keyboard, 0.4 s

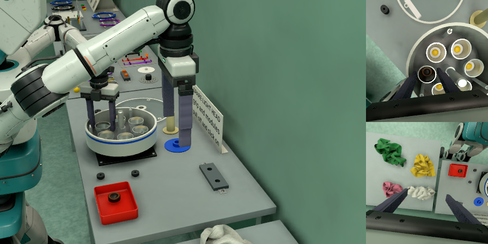R -14 463 855, 0 100 0, -27 0 96, 128. L -295 786 1445, 0 100 0, 98 1 -21, 67. Camera 866, 0 47 88, 100 0 0

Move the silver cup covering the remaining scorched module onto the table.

L> r2 x14
